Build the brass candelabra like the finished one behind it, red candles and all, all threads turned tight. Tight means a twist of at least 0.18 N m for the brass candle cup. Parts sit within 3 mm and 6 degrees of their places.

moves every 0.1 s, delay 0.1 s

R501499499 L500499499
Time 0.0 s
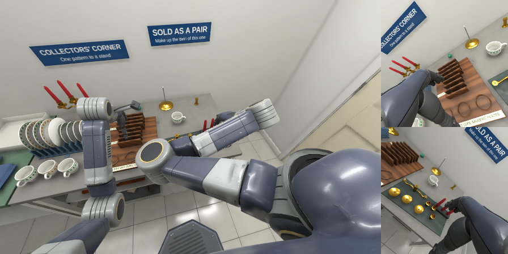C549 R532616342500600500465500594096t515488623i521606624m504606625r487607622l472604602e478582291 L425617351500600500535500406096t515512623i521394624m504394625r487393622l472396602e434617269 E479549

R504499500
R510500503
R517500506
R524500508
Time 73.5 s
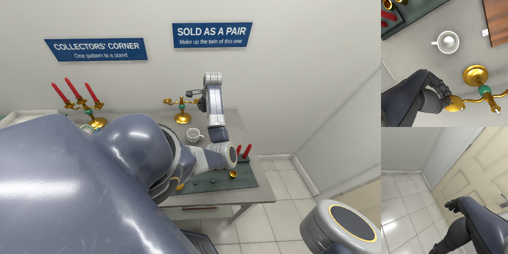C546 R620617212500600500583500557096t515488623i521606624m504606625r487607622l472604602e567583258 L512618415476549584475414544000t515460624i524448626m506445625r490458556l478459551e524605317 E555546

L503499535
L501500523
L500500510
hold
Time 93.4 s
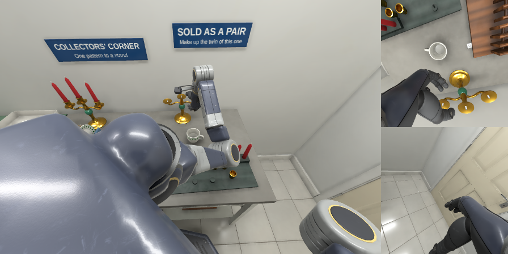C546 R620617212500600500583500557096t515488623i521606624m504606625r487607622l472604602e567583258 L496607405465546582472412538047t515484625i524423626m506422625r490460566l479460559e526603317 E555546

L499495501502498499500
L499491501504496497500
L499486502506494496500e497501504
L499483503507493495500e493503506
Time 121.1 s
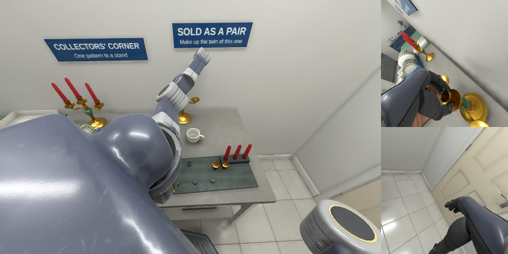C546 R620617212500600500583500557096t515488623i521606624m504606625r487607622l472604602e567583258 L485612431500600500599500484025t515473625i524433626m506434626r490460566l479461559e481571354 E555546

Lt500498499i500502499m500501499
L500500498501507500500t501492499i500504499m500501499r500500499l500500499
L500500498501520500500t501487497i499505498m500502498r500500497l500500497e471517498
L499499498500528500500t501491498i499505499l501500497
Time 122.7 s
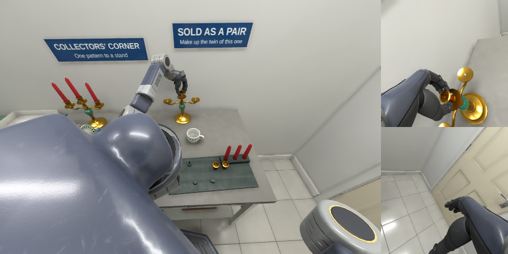C546 R620617212500600500582500557096t515488623i521606624m504606625r487607622l472604602e567583258 L485612431499600500434500425022t515471624i524434626m506435625r491460557l479459552e444587342 E555546

L500499497499535500500
L500499497499531500500t500490498r500498499
L500499497500520500500
hold
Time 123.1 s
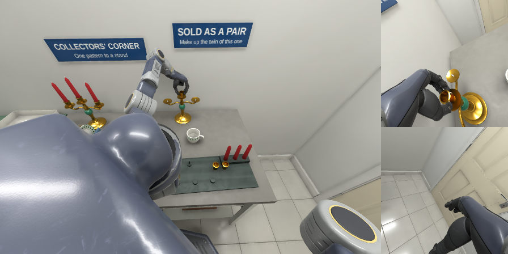C546 R620617212500600500582500557096t515488623i521606624m504606625r487607622l472604602e567583258 L485612431500600500406500466022t515472624i524435625m506435625r490458556l478458551e453576349 E555546

L500498497500501500500
hold
L500499497t501491498i499505499m500504499
Lt500497499i500502499m500502499
L500499497499497500500t500501500i500499500m500499500
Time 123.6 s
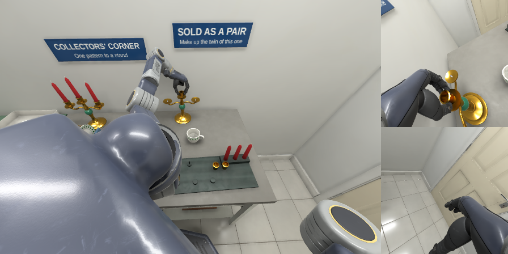C546 R620617212500600500583500556096t515488623i521606624m504606625r487607622l472604602e567583258 L485612431500600501405500469022t514472624i524435625m506435625r490457556l478458551e455574350 E555546

L500499497499487500500t500502500i500498500m500498500
L500499497500475500500t500503500i500497500m500497500e477524486
L499499498501468500500t500503500i500496500m500496500
L499499498500462500500
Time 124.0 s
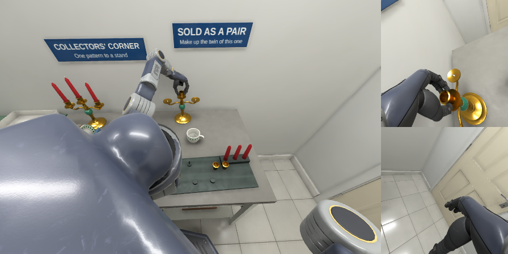C546 R620617212500600500582500557096t515488623i521606624m504606625r487607622l472604602e567583258 L485612430500600500413500451027t514474624i524433625m506433625r490457556l478458551e449579347 E555546

L500499498500456500500
L501499499500453500500t501501500r500501502l500501501
L501498499501452499500r500502502e499505497
L501498499501451499500r500501504l500501503
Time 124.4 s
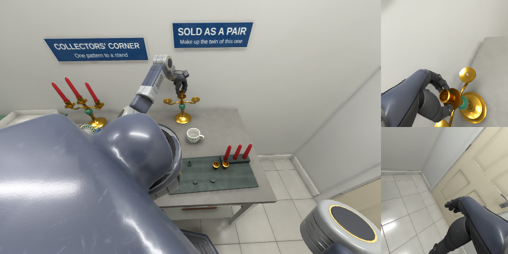C546 R620617212500600500583500556096t515488623i521606624m504606625r487607622l472604602e568583258 L485612430499600499459499409032t514476624i524430625m506430625r490457556l478459551e443587341 E555546

L500499498500450500500m501500500l501502504
L501499499500450500500r500501506l501501506
L500498499500450500500r500501505e532486520
L500499499500449500500r500501505l500500503
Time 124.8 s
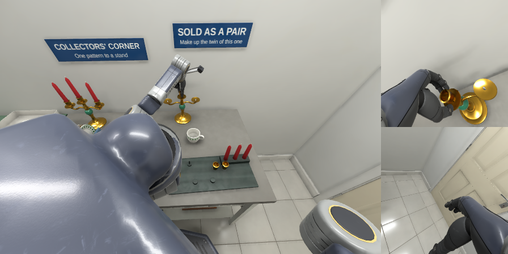C546 R620617212500600500582500557096t515488623i521606624m504606625r487607622l472604602e567583258 L485612431500600500531500405032t514477624i524430625m506430625r490459561l479461555e449587344 E555546

L499498499500449500500r500500502l500500502
L500498498500454500500r500500502
L500498497500462500500
L500499498500467500500
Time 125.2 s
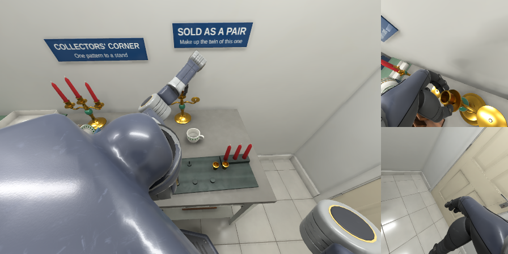C546 R620617212500600500583500556096t515488623i521606624m504606625r487607622l472604602e567583258 L485612431500600501587500450032t514477624i524430625m507430625r490460565l478461559e467579352 E555546

L500499498499475500500
L500499497500487500500
hold
L499499498500500500500
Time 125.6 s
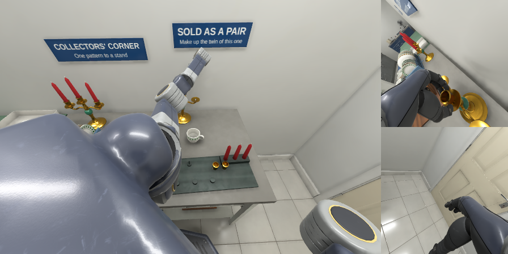C546 R620617212500600500583500556096t515488623i521606624m504606625r487607622l472604602e567583258 L485612431500600500599500485032t514477624i524430625m507430625r490460566l478461559e480571354 E555546

hold
hold
Lt501495500i500505500m500505500
L500499498
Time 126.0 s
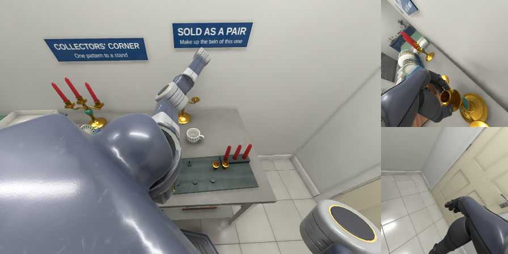C546 R620617212500600500583500557096t515488623i521606624m504606625r487607622l472604602e567583258 L485612431500600500599500485032t514477624i524430625m507430625r490460566l478461559e481571354 E555546

Li500505500m500505500
Lt500499500i500501500m500505500
Li499502500m500501500
Lt500495499i499503499m500502499r500500499
Lt501490498i499505499m500503498r500500497l501500497
Lt501491498
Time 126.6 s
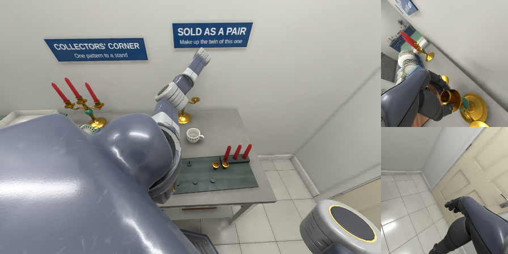C546 R620617212500600500583500556096t515488623i521606624m504606625r487607622l472604602e567583258 L485612431500600500599500485024t515474624i524434626m507435626r490460566l478461559e481571354 E555546

L500499498500506500500t501491498i500505499m500504499r500500497
L499499498500519500500r500500497l501500498e473514498
L499499498500528500500r500500497l500500498
L499499498500533500500r500500497l500500498
